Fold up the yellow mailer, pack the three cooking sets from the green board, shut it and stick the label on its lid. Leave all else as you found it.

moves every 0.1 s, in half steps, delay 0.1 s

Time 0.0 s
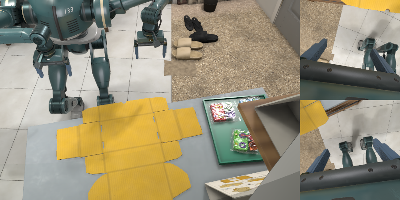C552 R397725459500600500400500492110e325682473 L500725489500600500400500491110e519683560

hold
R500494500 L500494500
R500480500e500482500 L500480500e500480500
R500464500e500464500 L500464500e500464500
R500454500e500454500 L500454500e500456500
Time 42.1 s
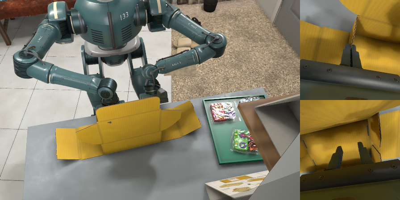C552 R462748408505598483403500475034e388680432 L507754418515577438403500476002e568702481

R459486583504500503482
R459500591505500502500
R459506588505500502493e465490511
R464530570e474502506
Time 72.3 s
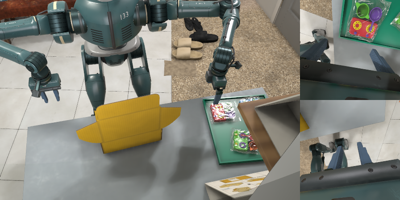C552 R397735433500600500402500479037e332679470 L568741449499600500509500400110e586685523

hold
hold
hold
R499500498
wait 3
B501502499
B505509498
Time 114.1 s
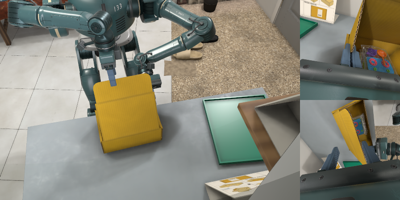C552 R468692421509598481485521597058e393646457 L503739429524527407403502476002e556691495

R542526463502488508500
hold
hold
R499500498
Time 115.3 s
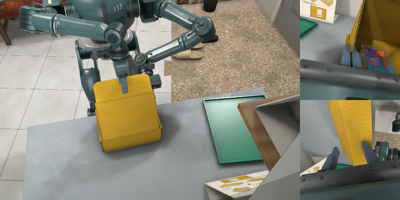C552 R474705425506597478475523594058e398650455 L503739430523526406403502476002e556691495

R498546501487500497500
R501542493490500498500
R503540487490500498500 L502500499
R504536482496500500500e509508495
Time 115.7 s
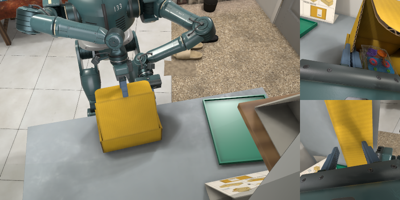C552 R474714426509595470475532592058e396651454 L503739430523527406403502476002e556691495

R503532480504500503500
R504530478516500505500
R506528477526500507500
R505524479529500508500
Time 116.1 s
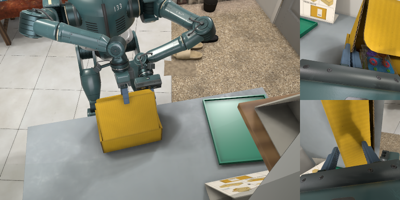C552 R475720423507596473475528593058e399654452 L503739429523527407403502476002e556691495

R505520484530500510500
R505518484529500508500
R503520485526500507500
R502516490516500505500
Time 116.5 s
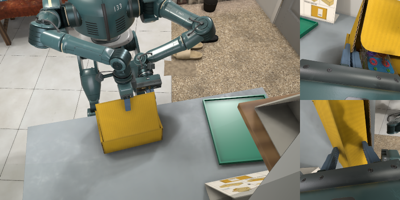C552 R476724419502600495474506596059e406663449 L503739429524528407403502475002e556691495

hold
R501510497503500501500
hold
hold
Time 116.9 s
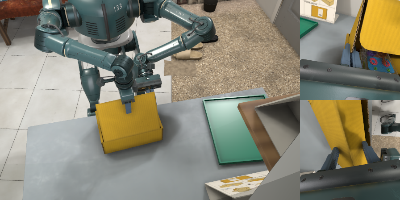C552 R476725418499600502474498597059e409666449 L503739429524527407403502475002e556691495

R499508498500500500497 L500500500501502502510
R499508498500500500496 L500500500501502502509
R499506498502500499509
hold
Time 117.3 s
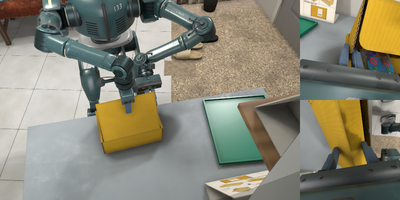C552 R476725418499600501474499597056e409666449 L503739429524527407403502476012e556691495

L499500498500500500511
hold
hold
hold
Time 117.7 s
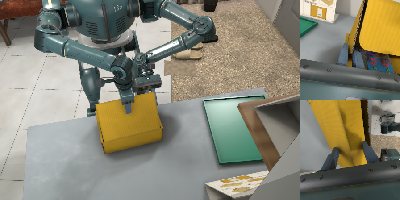C552 R476725418500600502474498596058e408666449 L503739429524527407403502476011e556691495

hold
hold
L499502503502500499500
L497502513513500503500
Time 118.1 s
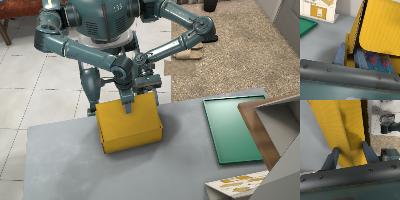C552 R476725418500600502474498596058e408666449 L503739429523527407403502476022e556691495

L496502522522500504500e507480510
L496502527526500507500e505474511
L494506528526500507500
L494504528526500507500
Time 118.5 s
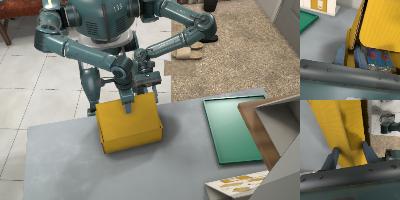C552 R476725418500600502474498596058e408666449 L502740433523538410403502476022e558687497

L500502527528500506500
R499506498498500501500 L527484527530500507500
R500508500496500500500 L557468529531500509500e550456585
R498508501496500500500 L571460529531500509500
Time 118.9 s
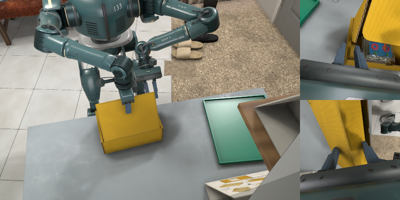C552 R476725419500600502474498596058e408666449 L504739439520559422403502477022e562683502

R499510503495500498500 L565462526529500508500
R498514505487500497500 L539476516519500506500
R496522509479500495500 L514492506
R495528512473500491500
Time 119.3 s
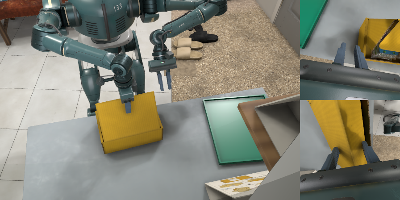C552 R476726420501600496474504596058e406664449 L517731445516574435403501477022e570677520

R494532514469500491500
R494536514464500491500
R494538514464500491500e495468516
R495538512466500490500
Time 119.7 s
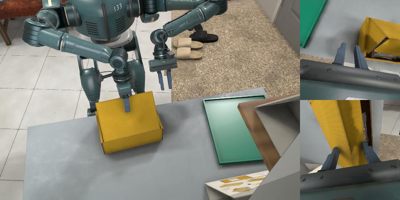C552 R475732423507596472475529592058e400659450 L517731445516574435403501477022e571677521

R495536512471500492513
R494524519496500500500
R491510527522500507525
R493502526534500510500
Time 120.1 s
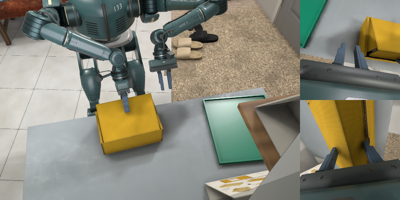C552 R474739426512589456477546586070e401655453 L517731445516574435403501477022e570677521

R495506525537500510509
R496514522537500510500
R497518517536500509500
R497520513530500507500
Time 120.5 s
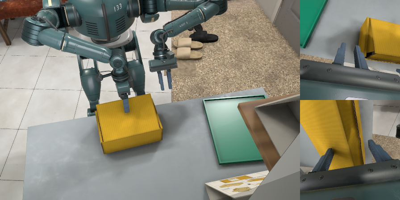C552 R472740431505598479475522594088e400660450 L517731445516574435403501477022e570677521

R499522507525500505500
R500520504519500506500
R501520502512500505500
R500518500505500502500
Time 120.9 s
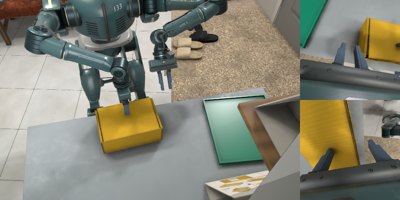C552 R472744433501600497474503597088e401667447 L517731445516574435403501477022e571677521

R500516500
hold
hold
hold
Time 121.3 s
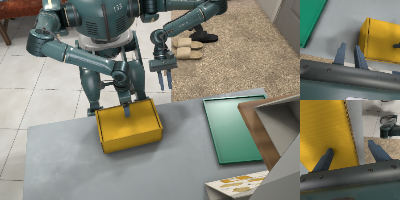C552 R472747433500600499474501597088e402669446 L517731445516574435403501477022e571677521

hold
hold
L502500499
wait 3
R499462498e497478508 L508494494
R497422495500498500495e487460514 L516488487500500500503
R485418474492496493500e461460511 L518486486503500501500
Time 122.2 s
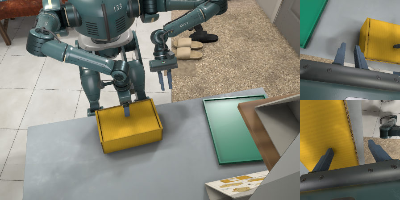C552 R472744433500600499474501597088e402667447 L518731444516575435403501477022e571677521

R468442451484494486494e438470507 L515488486508500503500
R456472435477492480500 L509490487513500504500
R450492429474492480494 L502492490518500504500
R449502427473492478500 L496494493518500504500
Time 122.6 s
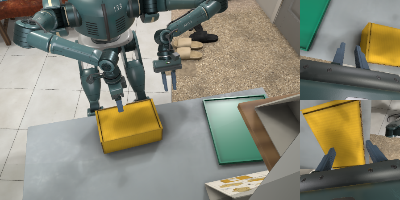C552 R466731424510599488471514595077e390660449 L521728441515578440403501477025e571675522

R451504426473490478494 L495496496519498506503
R449504427473490478500 L498498496521498505500
R449504427473492478494 L495498496521500505500e486482480
R449504427473492478500 L495498494521500505500
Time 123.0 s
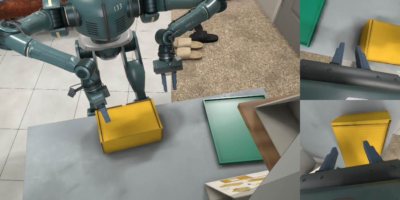C552 R454732408527591470469538587065e371664449 L520727440512587452403501476028e569673518

R451504426473490478495 L495498496518500504503
R451504426473490478500e438532516 L495500498518500504500
R449504427473492478494e446532516 L494500496521498505500
R451502426473492478500e451540514 L495500496521498505500
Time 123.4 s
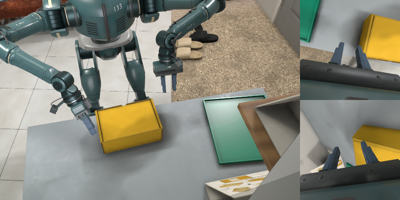C552 R443733392544578455471560575054e356671452 L519727439509593465403500476031e566670514

R451504426473492478494 L495498496521500505500
R452502428473492478500 L495498496521500505500
R453502430473490478494 L494500496519498506504
R456502431474492480500e476584506 L495500498516498505500
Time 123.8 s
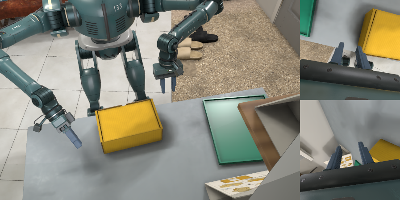C552 R433733376558559444478578559042e347680455 L518727438505598481403500476031e562669508

R458502434475494481500e482604509 L496498497515500503500
R458502440478494482494 L496498497515500503500
R459502442478492484500 L495500496515500503500
R461502446478494484500 L496500497515498503500
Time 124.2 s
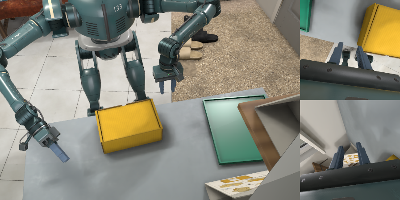C552 R424734364567542439486588545032e343701456 L517726438502600491403500475035e559670504

R477502467486496489500 L497500499510500502500
R492500488 L500500500503500501500
R501496497496500500500
hold
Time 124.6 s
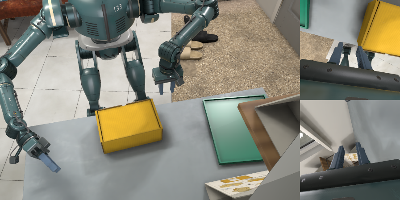C552 R417734355573528438493594534030e347713457 L516726438500600500403500475035e557670501

hold
R501498502
B502497500
B506490501
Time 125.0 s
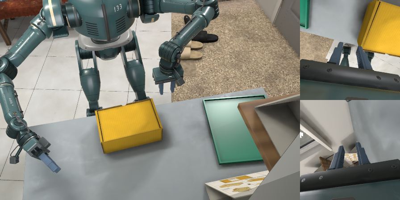C552 R417735355573528438493594533030e347714457 L516726438500600500403500474035e557670501

B510482501
B513476501
B516471502
B518468502
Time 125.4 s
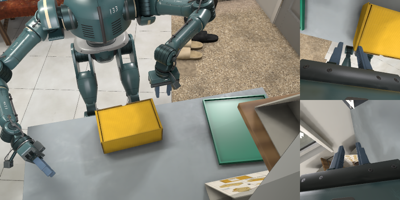C552 R414734350573528438493594533030e341714451 L512726434500600500403500474035e552670496

L499500498 B518468502
B517469502
B515472502
B513477502
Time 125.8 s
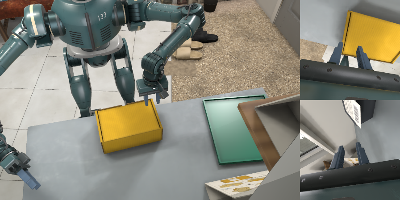C552 R402734338574528438492594533030e330714440 L500726422500600500404500473035e541670486

B509484501
B505491500
hold
hold
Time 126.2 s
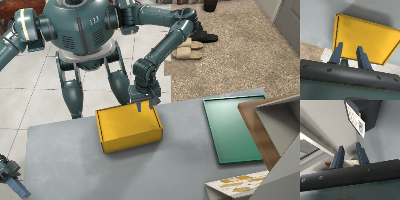C552 R396735332574528439492594533030e324714433 L494726416500600500404500473035e534670480

hold
hold
hold
R517540503
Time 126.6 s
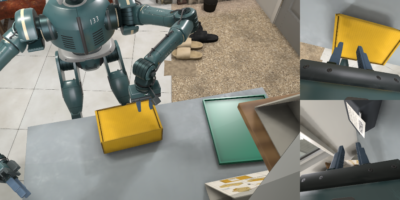C552 R397734332574528438492594533030e324714433 L495726416500600500404500473035e535670480

R532576502
R537580485502502499500
R532558466502502499496
R526532458500500500500
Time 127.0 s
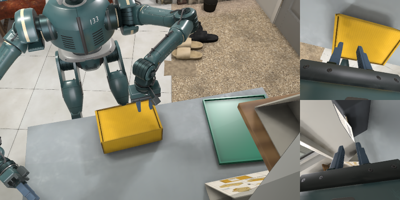C552 R402746331574528438493594534030e331721432 L494726416500600500404500473035e535670480

R515512459500500500487
R504492473
R502484490
R499488498
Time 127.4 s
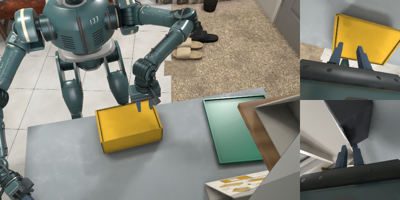C552 R405750323574528439493594534015e343723427 L495726416500600500404500473035e535670480

hold
hold
R500500500500500500485
hold
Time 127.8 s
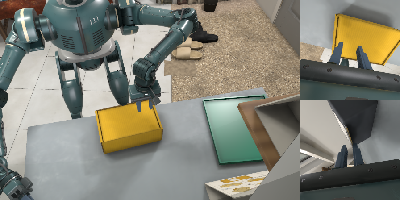C552 R405748323574528438493594534015e343722427 L494726416500600500404500473035e535670480

hold
hold
hold
hold
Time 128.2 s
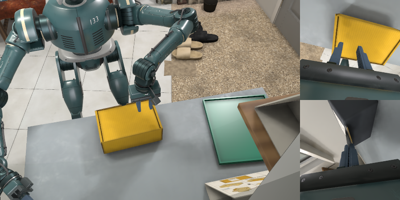C552 R405748323574528438493594534000e343722427 L494726416500600500404500473035e535670480

hold
hold
R499502503
hold
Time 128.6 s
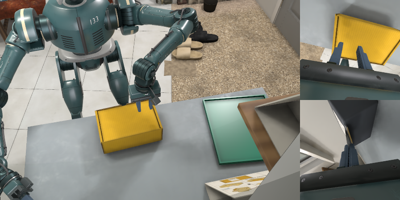C552 R405748323574528438493594534000e343722427 L494726416500600500404500473035e535670480

R499502503500500500500
hold
hold
R501488497
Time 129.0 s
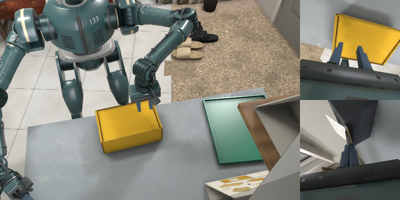C552 R405748323574527438493594533000e342723427 L494726416500600500404500473035e535670480

R501474493
R503464492
R501464493499500498500
R501452497493500490500
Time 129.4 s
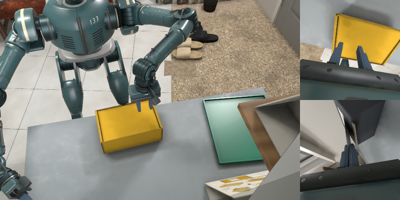C552 R406744322574528438493594534000e342720426 L494726416500600500404500473035e535670480

R500440500484500481500
R505438509479500477500
R513440520481500476500
R527458545486500480500
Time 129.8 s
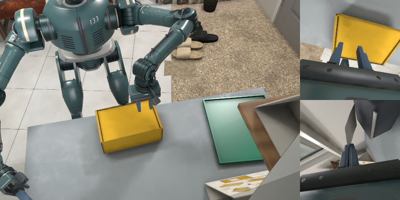C552 R406732322576513436504597524000e340722428 L494726416500600500404500473035e535670480

R540478570488500486500
R549492583493498490500e468542539
R550498585494498492500e475538535
R551500582495498494500e480528531
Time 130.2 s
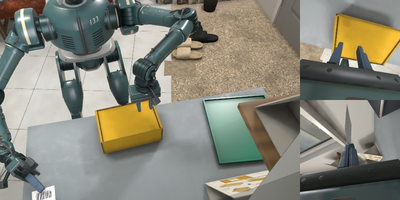C552 R414726336577499436514598516000e334730435 L494726416500600500404500473035e535670480

R552502584495498494500e481520525
R552502584495498494500e486516521
R550502585496498493500
R552498584495498494500
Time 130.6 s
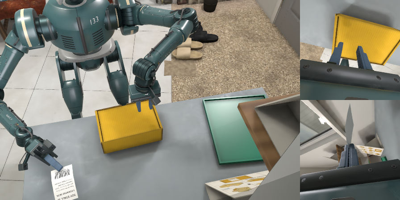C552 R425727354577493437519598512000e329734440 L494726416500600500404500473035e535670480

R552502584495498494500
R552500584499498498500
R552500586505498504500
R552500584508498512500e500428455
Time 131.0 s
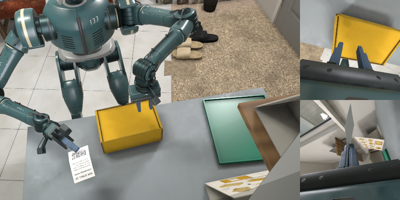C552 R437727372578488438522597509000e328734441 L494726416500600500404500473035e535670480

R552504584510498515500e513416446
R548504581511498517500e527418448
R550504585514496518500e544422451
R550504585514498518500e558422450
